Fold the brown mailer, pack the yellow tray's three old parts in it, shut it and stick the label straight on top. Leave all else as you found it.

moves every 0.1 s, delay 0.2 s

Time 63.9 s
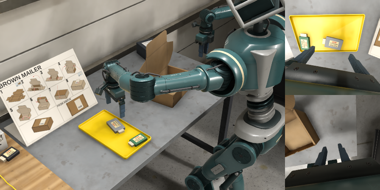C536 R579746675500600500565500576036e651689700 L468756571500600500444500583110e500680505

L501548499500501500500
L500552499
L500544499e496512513
L500529499
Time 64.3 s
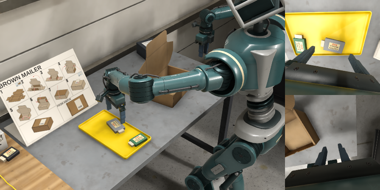C536 R579746675500600500565500576036e651689700 L469770570501600500445500583110e498686509

L500515500
hold
hold
hold
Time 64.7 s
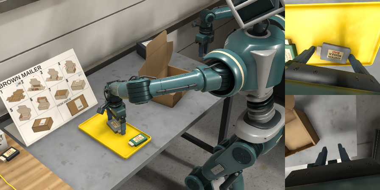C536 R579746675500600500565500576036e651689700 L469782570500600500445500583110e497688512

L500500500500500500460
L500500500500500500460
L500500500500500500460
L500500500500500500460
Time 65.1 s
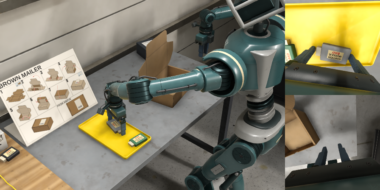C536 R579746675500600500565500576036e651689700 L469782570500600500445500583100e497688512

L500500500500500500490
L500500500500500500490
L500500500500500500490
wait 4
Re499496500 L500487500e499491499
L501472501
L507458504
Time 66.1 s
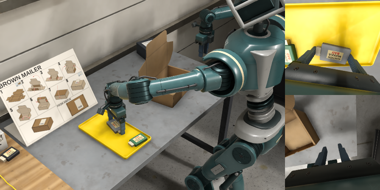C536 R579746675500600500565500576036e651689700 L469781570500600500445500583098e497687512

L515453506499501500500
L524456512499505500500
L533465516500509500500
L536478517500514500500e500490502
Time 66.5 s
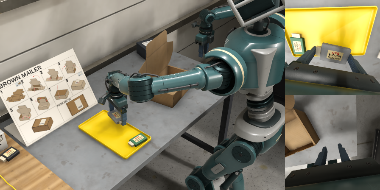C536 R579746675500600500565500576036e651688700 L473763572500600500446500584098e499681507

L534489516500518500500e498492508
L532496516500519499500
L531497516500519499500
L531498515500519500500
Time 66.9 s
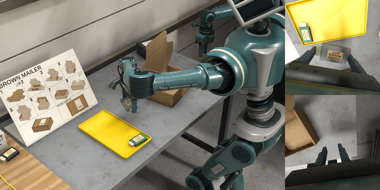C536 R579746675500600500565500576036e651688700 L487755580500600500466500594098e498678509

L531498516500519500500
L532498519500519500500
L531498524500518500500e494494528
L531499533500517500500e494493540
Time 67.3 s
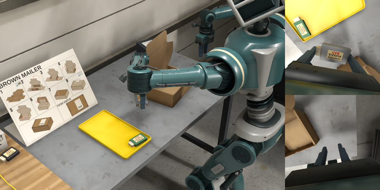C536 R579746675500600500565500576036e651688700 L501755587500600500494500600098e496677517

L530500542500516499500e496494552
L528501548500513499500e499497556
L525500550501512500500e503498555
L524500550501511500500
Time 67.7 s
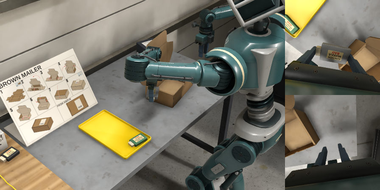C536 R579746675500600500565500576036e651688700 L513755602500600500518500598098e494675538

L524501551500511500500
L525501551500511500500
L525500551501511500500e519505551
L524500551501511500500e522506548
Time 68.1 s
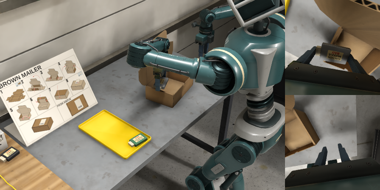C536 R579746675500600500565500576036e651688700 L524755624500600499534501594098e499676561

L523500549501511500500e524508544
L519501539501508500500e522506535
L512500527501505500500
L505500513501503500500
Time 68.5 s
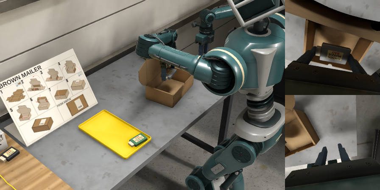C536 R579746675500600500565500576036e651688700 L534755646500600499549500587098e508679580

L501500504
hold
hold
hold
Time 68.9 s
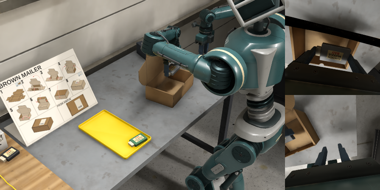C536 R579746675500600500565500576036e651688700 L536756651500600500552499585098e510680583

hold
hold
L499499499
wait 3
L500521501
L499543501
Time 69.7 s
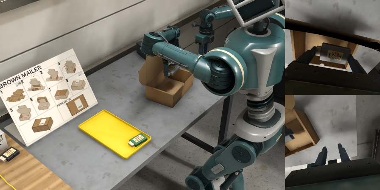C536 R579746675500600500565500576036e651688700 L535755651500600500552499585098e510680583

L499553500
L500549500e507527508
L501536500e506517505
L500522500
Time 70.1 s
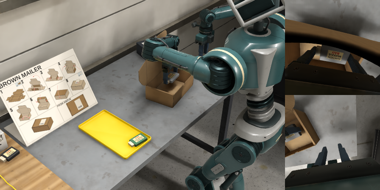C536 R579746675500600500565500576036e651688700 L535773651501600500552500585098e512692585

L500509500
hold
L500499500
hold
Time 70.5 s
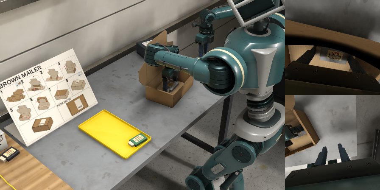C536 R579746675500600500565500576036e651688700 L535781651500600500552500585098e513695586

L500500500500500500510
L500500500500500500508
hold
hold
hold
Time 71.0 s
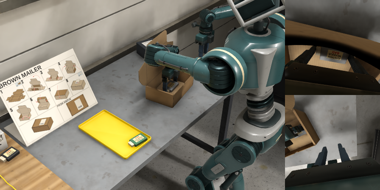C536 R579746675500600500565500576036e651688700 L535781651500600500552500585106e513695586

hold
L500498500
L500489500
L500478499
L500467497
L500459494
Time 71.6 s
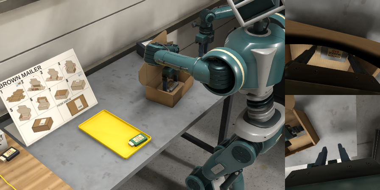C536 R579746675500600500565500576036e651688700 L535777651500600501552499585106e512692585

L500455492e492470490
L500458488499499500500
L493474473499495500500
L485490457500492500500
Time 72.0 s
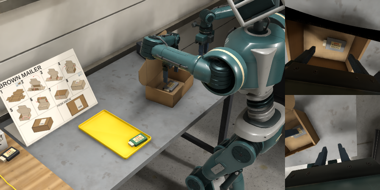C536 R579746675500600500565500576036e651688700 L535759647500600500552500586106e508680581

L481498449500490500500
L482498448499489500460e480490454
L482499449499489500460e483491452
L482499449500489500460e486495450
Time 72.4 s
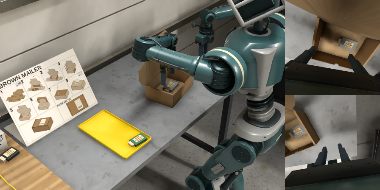C536 R579746675500600500565500576036e651688700 L528755624500600500537500593099e499676563

L482499449500489500466e489496447
L481499448499489500500e493498445
L481498449499490500500e497499443
L481499449499489500500
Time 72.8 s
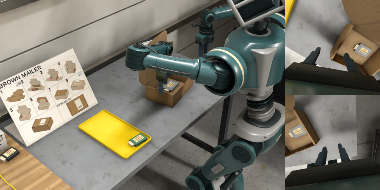C536 R579746675500600500565500576036e651688700 L521755605500600501524499597067e495674539

L480500451499486500500
L479503454499484500500
L479505460499483500500
L479505464500482500500
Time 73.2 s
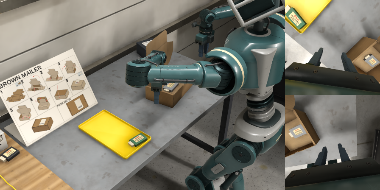C536 R579746675500600500565500576036e651688700 L513755584500600501504499600060e497677514

L480506467500482500500
L480506468499482500500
L480507469499482500500
L480507468500482500500
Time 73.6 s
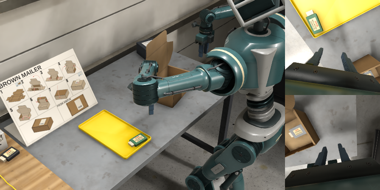C536 R579746675500600500565500576036e651688700 L505757569500600500478500597060e504682497

L480506468500482500500
L480506469499482500500
L480506469499482500500
L480506470500483500500
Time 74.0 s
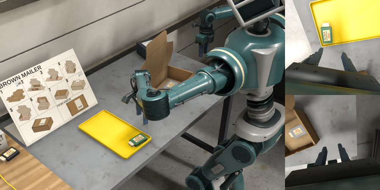C536 R579746675500600500565500576036e651688700 L497760555500600500452500588060e513686484

L484504476500486500500
L489503484500490500500
L495502492
hold
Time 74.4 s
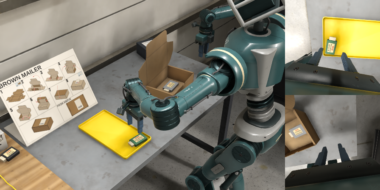C536 R579746675500600500565500576036e651688700 L490762545501600500435500576060e519689478

L500500500
hold
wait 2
L499514499500500500493
L497528498
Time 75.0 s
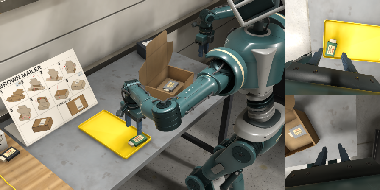C536 R579746675500600500565500576036e651688700 L489763544500600500434500575060e519689478

L498534498
L498532499
L500524500
L500515500
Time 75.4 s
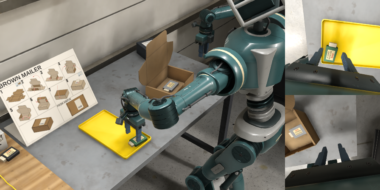C536 R579746675500600500565500576036e651688700 L489775543501600500434500575058e516688481

L500511500
L500510500
L500506500
hold
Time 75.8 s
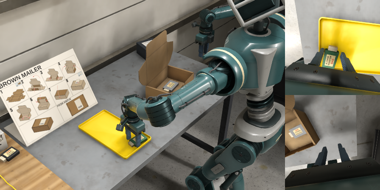C536 R579746675500600500565500576036e651688700 L489781543501600500434500575053e514689483

hold
L500500500500500500460
L500500500500500500460
L500500500500500500460
L500500500500500500490
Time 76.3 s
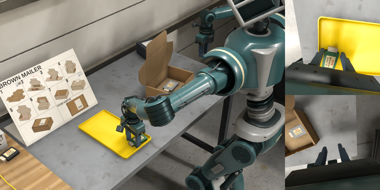C536 R579746675500600500565500576036e651688700 L489781543500600500434500575046e513689483

L500500500500500500490
L500500500500500500490
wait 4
L500488500
L501474500
L504462506
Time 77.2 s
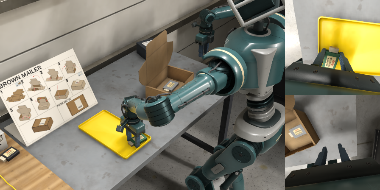C536 R579746675500600500565500576036e651688700 L489781543501600500434500575044e514689483

L508456512
L513458521499503500500
L518465529499507500500
L520477532500512500500
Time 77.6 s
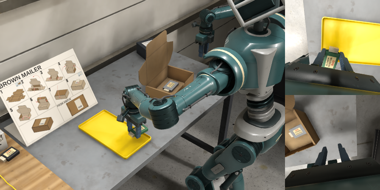C536 R579746675500600500565500576036e651688700 L491764547500600501434500575044e517688480

L520487532500515500500
L520494530500517500500
L518497528500517499500
L517498527501518499500
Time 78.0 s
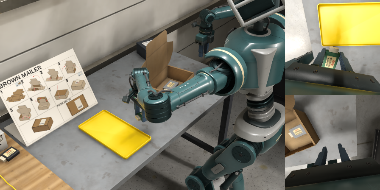C536 R579746675500600500565500576036e651688700 L499756560499600500449500586044e509685489

L517498527501518500500
L517499527500518500500
L517499527500517500500e486494532
L517498529500517500500e486492533
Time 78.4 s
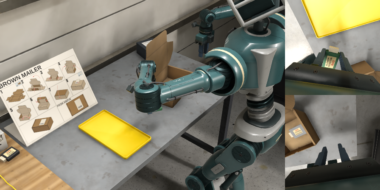C536 R579746675500600500565500576036e651688700 L506755572500600500474500597044e502684501

L517498531500517500500e487493537
L515499535501517500500e489494543
L513501539500518499500
L512500546500517499500
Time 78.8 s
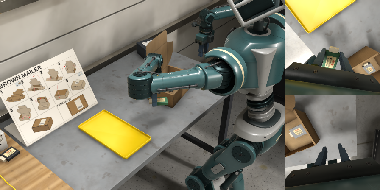C536 R579746675500600500565500576036e651688700 L513754585500600500499500600044e496681517

L511501550501517500500
L510501551501517500500
L510501551501516500500
L509501551501516500500e508500550
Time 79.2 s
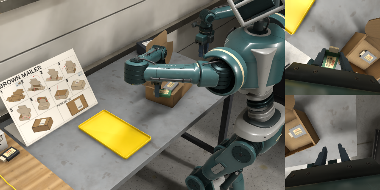C536 R579746675500600500565500576036e651688700 L518755605500600500525500597044e494681540

L509501550501516500500e511500548
L507501540500513500500
L505501527500508500500
L502500513501504500500
